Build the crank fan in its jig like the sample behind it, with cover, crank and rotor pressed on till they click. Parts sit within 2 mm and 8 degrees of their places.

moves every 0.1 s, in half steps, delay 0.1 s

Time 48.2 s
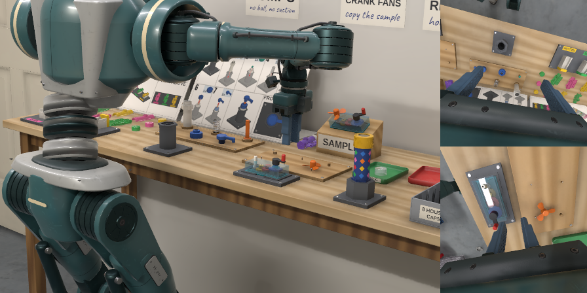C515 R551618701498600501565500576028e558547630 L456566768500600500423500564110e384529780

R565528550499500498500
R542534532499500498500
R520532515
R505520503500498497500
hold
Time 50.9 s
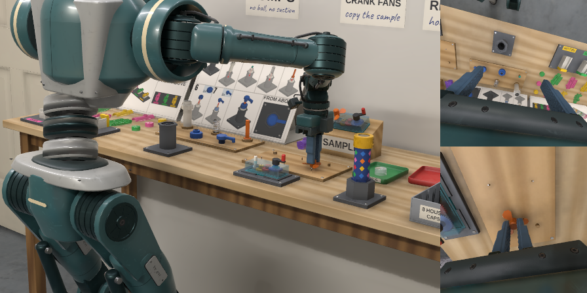C515 R563630710500600500562500579014e557552639 L456566768500600500423500564110e384529780

R454444489500466500500
R426464483500462500500
R410484479500462500500e501488489
R403496477498464501500e500492497
R404500478498466501500e499496506
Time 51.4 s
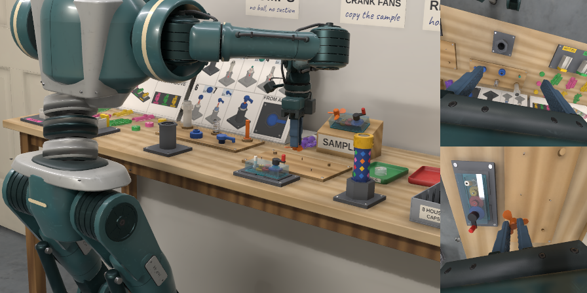C515 R546622706501600501536499593014e557548634 L456566768500600500423500564110e384528780

R407502479498468501500
R422504484500472500500
R444512486500478500500
R470512492498484501500
R487506497
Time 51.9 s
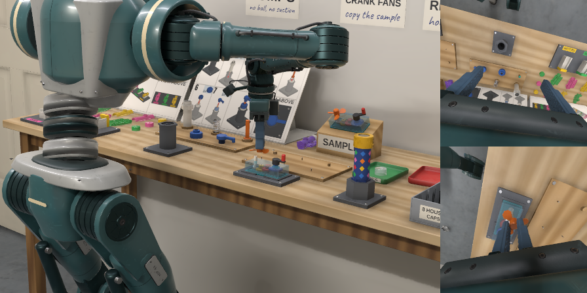C515 R525623702501600500509500600014e557549637 L456566768500600500423500564110e384529780

hold
hold
hold
R500502500
R500506500
R500510500
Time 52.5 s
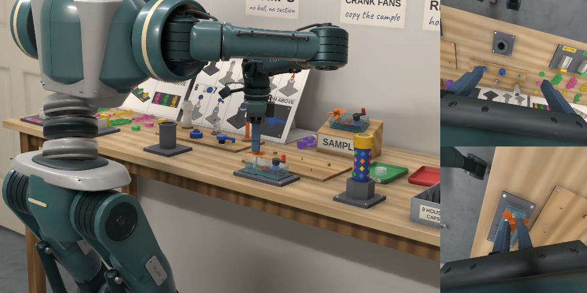C515 R525624702500600500509500600014e557549637 L456566768500600500423500564110e384529780

R500510500501500502500
R500510500
R500510500
R500510500
R500508500
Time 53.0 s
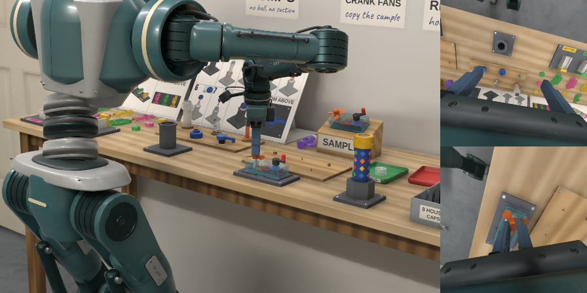C515 R525627702500600500509500600014e557551637 L456566768500600500423500564110e384529780

R500508500
R500512500
R500516500
R502520499500500500500
R502522499
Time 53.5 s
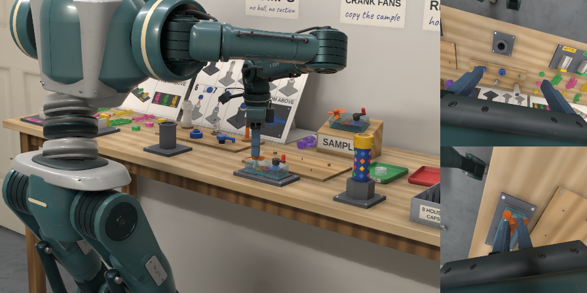C515 R525627702500600501508499600014e557551638 L456566768500600500423500564110e384529780

hold
hold
hold
R500508497
R500500497
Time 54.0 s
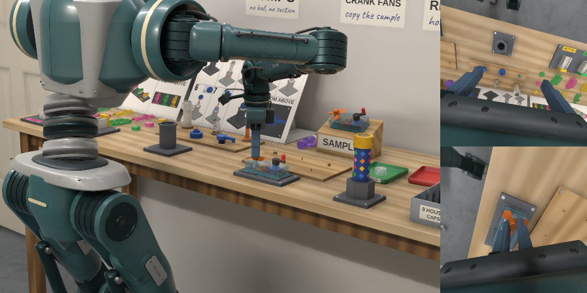C515 R525627702500600501508499600014e557551637 L456566768500600500423500564110e384529780

hold
R500498500500500500514
hold
R500500500
hold
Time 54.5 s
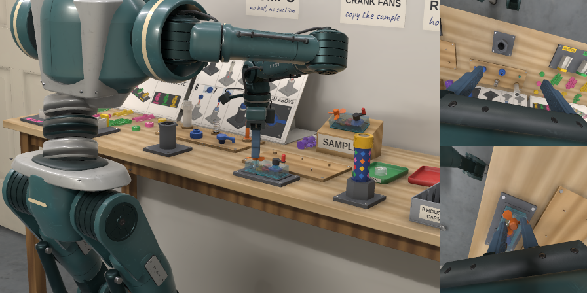C515 R525627702500600501508499600028e557551637 L456566768500600500423500564110e384529780

R500498500
R500482500
R500462497500500500532
R508440485
R515426472
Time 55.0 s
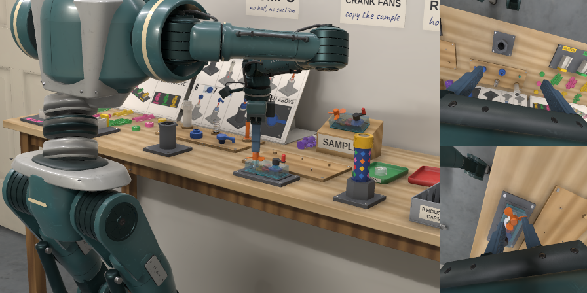C515 R526617700500600501509499600045e558548634 L456566768500600500423500564110e384529780

R521426459e501462445 Le500500500
R524434454
R520452465
R513472479
R505488491
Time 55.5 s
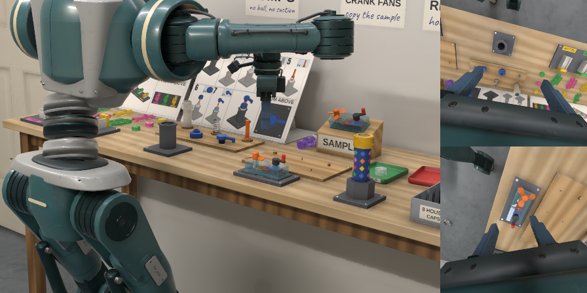C515 R531604691500600501508499600060e557541621 L456566768500600500423500564110e384529780

R502496496
hold
hold
hold
hold
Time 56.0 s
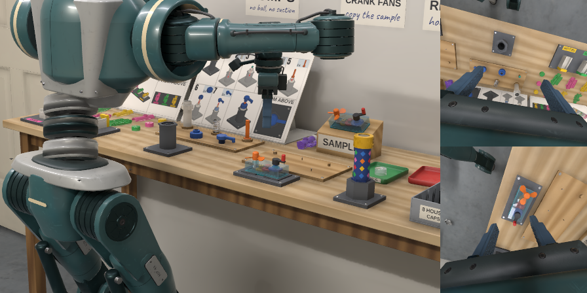C515 R531604691500600501508499600060e557541620 L456566768500600500423500564110e384529780

hold
hold
hold
hold
hold
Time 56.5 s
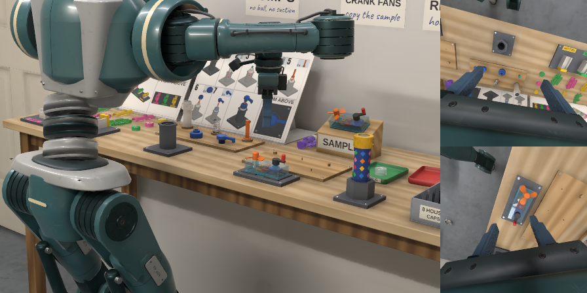C515 R531604691500600501509499600060e557541620 L456566768500600500423500564110e384529780

done
